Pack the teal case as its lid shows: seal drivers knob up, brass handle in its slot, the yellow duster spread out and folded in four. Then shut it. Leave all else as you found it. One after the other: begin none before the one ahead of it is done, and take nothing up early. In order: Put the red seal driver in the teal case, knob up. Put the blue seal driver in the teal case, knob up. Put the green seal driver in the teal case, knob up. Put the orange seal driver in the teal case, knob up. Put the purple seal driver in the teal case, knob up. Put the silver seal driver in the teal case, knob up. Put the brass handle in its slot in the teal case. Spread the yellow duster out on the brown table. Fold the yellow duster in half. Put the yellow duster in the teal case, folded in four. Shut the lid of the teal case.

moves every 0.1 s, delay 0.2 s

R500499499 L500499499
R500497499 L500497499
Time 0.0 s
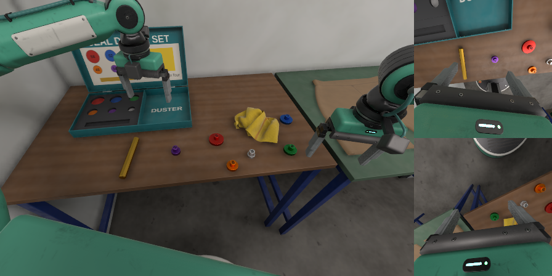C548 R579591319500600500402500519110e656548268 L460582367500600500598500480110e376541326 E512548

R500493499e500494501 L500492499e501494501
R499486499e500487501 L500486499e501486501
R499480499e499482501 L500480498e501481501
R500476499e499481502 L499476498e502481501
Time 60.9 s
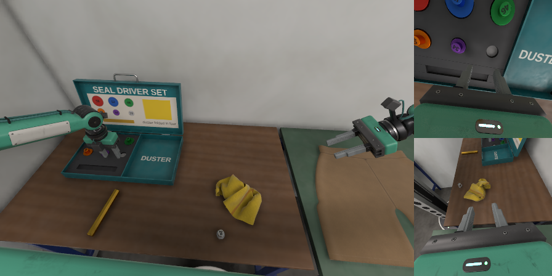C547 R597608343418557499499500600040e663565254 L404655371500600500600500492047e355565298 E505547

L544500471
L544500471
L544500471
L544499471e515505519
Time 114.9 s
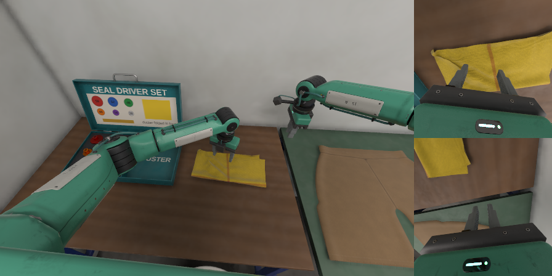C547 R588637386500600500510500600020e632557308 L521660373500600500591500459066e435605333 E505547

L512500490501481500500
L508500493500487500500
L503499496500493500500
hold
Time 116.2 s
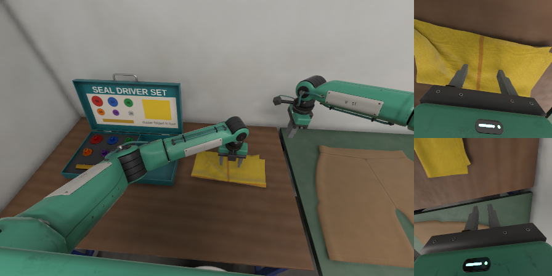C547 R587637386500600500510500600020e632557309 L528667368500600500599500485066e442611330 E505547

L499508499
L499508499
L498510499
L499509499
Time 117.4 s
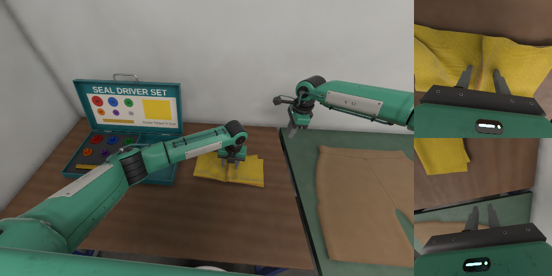C547 R587637387500600500510500600020e632557309 L529670369500600501598500483047e443613329 E505547

L498504499500500500490
L498504499500500500490
L499504499500500500490
L498504498499500501490
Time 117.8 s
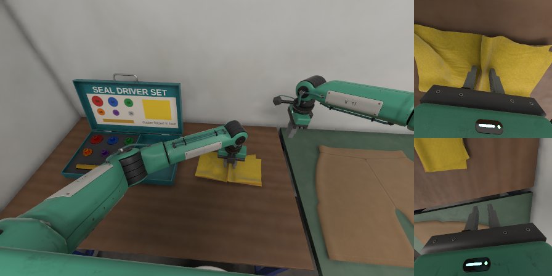C547 R587637387500600500510500600020e632557309 L528670369500600501599500483028e442613329 E505547

L498504498499500501490
L498504499500500500491
L498504499500500500492
L497504499500500500495
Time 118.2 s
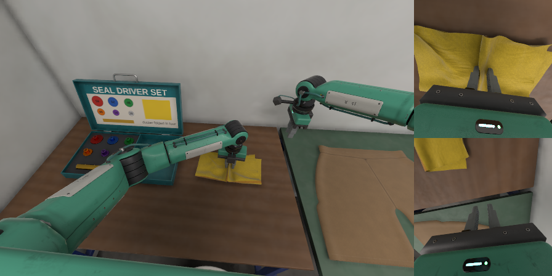C547 R587637387500600500510500600020e632557309 L529670369500600500599500483015e443612329 E505547

hold
hold
hold
hold
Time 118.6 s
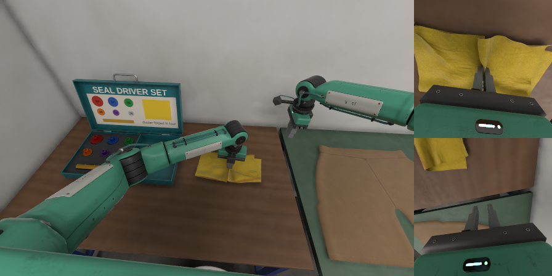C547 R587637387500600500510500600020e632557309 L529670369500600501599500483003e442613329 E505547

hold
hold
hold
L498505498
hold
hold
L497504499
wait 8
L498505498
hold
hold
L497504499
hold
hold
hold
hold
hold
L498505498
hold
hold
L498504499
hold
hold
hold
hold
hold
L498493499
L498484499
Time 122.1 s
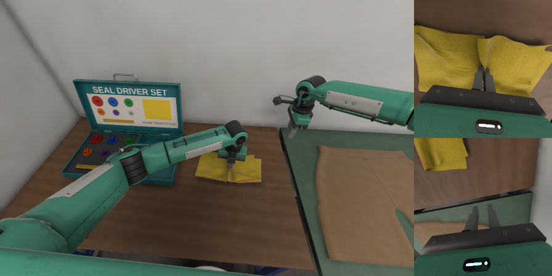C547 R587637387500600500510500600020e632557309 L529670369500600501599500483003e443613329 E505547

L499474499
L499467498
L499464499
L499464499
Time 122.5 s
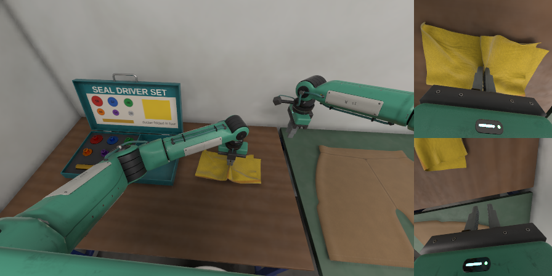C547 R587637386500600500510500600020e632557308 L528662368500600500599500483003e442611330 E505547

L499464499
L499464500e502483509
R499499499 L499464499
L498464499
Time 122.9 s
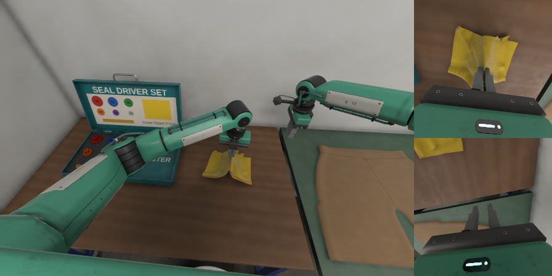C547 R587637386500600500510500600020e632557308 L528649368500600501599500483003e441605333 E505547

L492466500500499500500e493476511
L483470502500498500500e483471512
L469478505499497500500e470473509
L457486506499496500500e461483503
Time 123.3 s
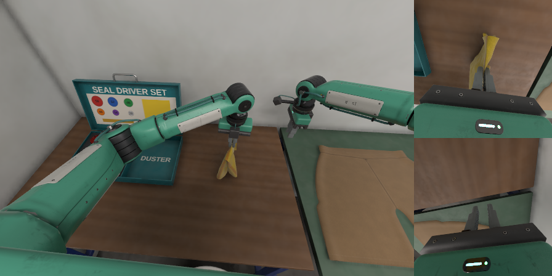C547 R587637386500600500510500600020e632557308 L526632369500600501599500484003e440597337 E505547

L452492506500495500500e459494497
L454496505500496500500e463499494
L465498504499497500500e473500494
L478498502499498500500
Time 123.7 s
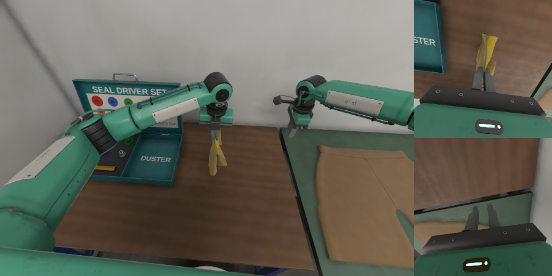C547 R587637386500600500510500600020e632557308 L511627371500600501599500489003e424589339 E505547

L489498501
hold
hold
hold
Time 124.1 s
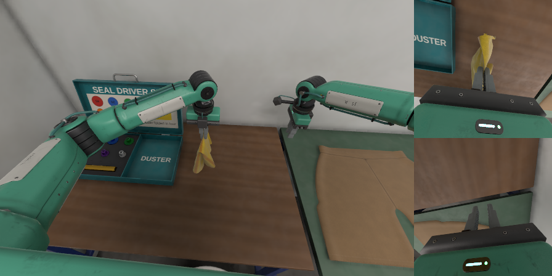C547 R588637386500600500510500600020e632557308 L500626373500600499600500492003e415589336 E505547

hold
hold
hold
hold
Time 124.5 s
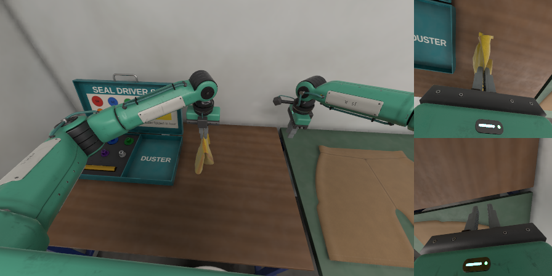C547 R588637386500600500510500600020e632557308 L500626373500600499600500492003e415589337 E505547

hold
hold
hold
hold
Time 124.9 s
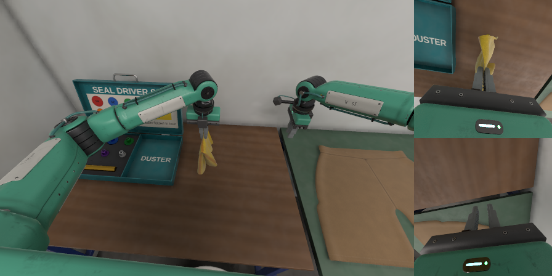C547 R588637386500600500510500600020e632557308 L500626373500600499600500492003e415589337 E505547

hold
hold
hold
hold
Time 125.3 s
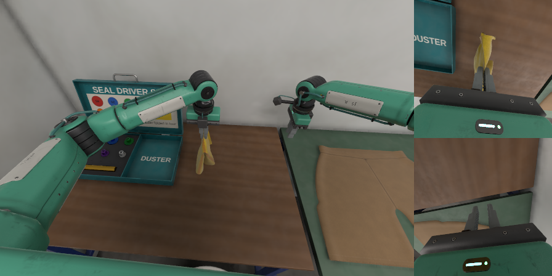C547 R588637386500600500510500600020e632557308 L500626373500600499600500492003e415589337 E505547

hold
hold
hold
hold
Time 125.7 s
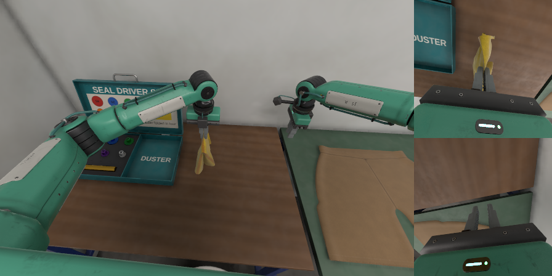C547 R588637386500600500510500600020e632557308 L500626373500600499600500492003e415589337 E505547

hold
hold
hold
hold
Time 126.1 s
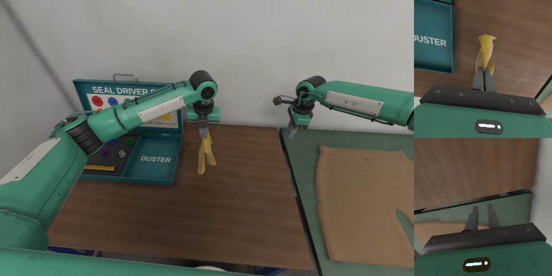C547 R588637386500600500510500600020e632557308 L500626373500600499600500492003e415589337 E505547

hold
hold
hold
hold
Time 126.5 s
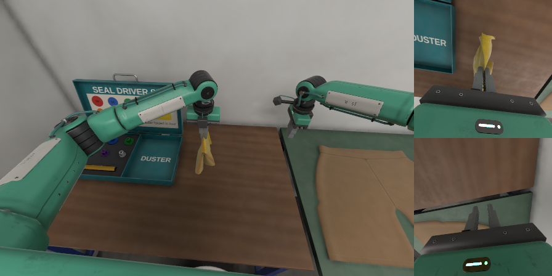C547 R588637386500600500510500600020e632557308 L500626373500600499600500492003e415589337 E505547

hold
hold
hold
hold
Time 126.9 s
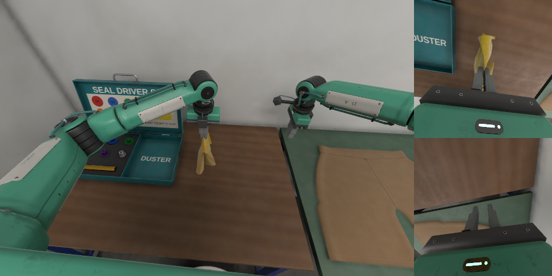C547 R588637386500600500510500600020e632557308 L500626373500600499600500492003e415589337 E505547

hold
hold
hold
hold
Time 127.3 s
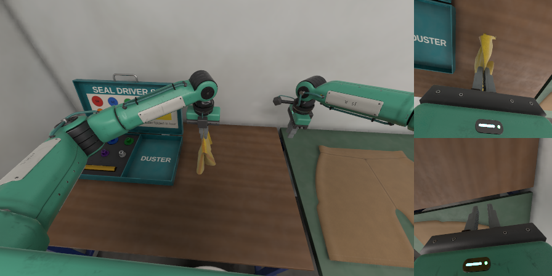C547 R588637386500600500510500600020e632557308 L500626373500600499600500492003e415589337 E505547

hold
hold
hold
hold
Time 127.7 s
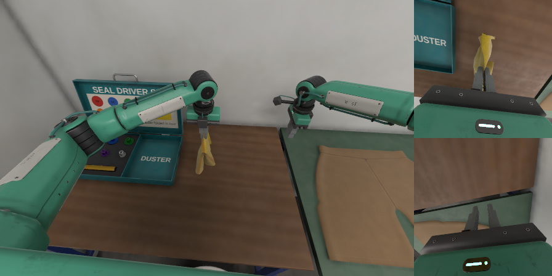C547 R588637386500600500510500600020e632557308 L500626373500600499600500492003e415589337 E505547

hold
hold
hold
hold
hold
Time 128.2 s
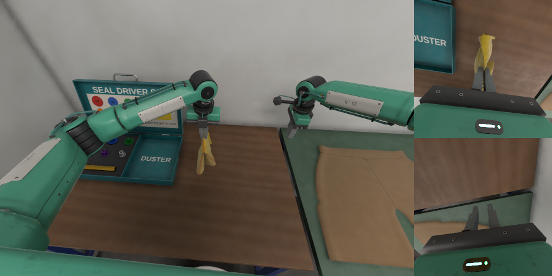C547 R588637386500600500510500600020e632557308 L500626373500600499600500492003e415589337 E505547

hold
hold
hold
L489500499
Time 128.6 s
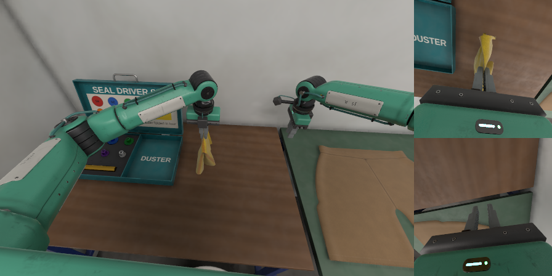C547 R588637386500600500510500600020e632557308 L500626373500600499600500492003e415589337 E505547

L478500500
L467502502
L460505502
L458508502
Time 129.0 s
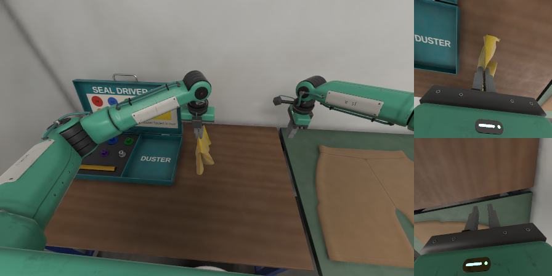C547 R588637386500600500510500600020e632557308 L494627373500600500600500492003e411589335 E505547

L458510502
L458511502e469499485
L459512501
L461513501
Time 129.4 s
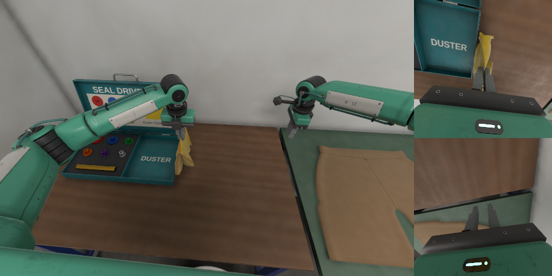C547 R588637386500600500510500600020e633557308 L478630375500600500600500492003e397590329 E505547

L462515502
L466516502
L471517501
L474518501
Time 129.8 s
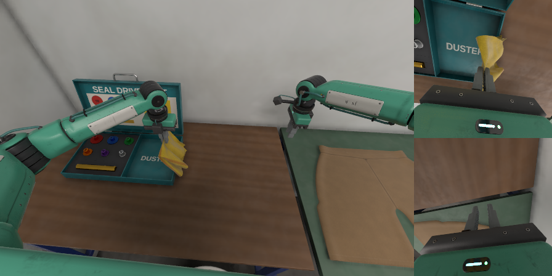C547 R588637386500600500510500600020e633557308 L459637376500600499600500492003e384590321 E505547

L476519501
L477520501
L477520500
L477520501
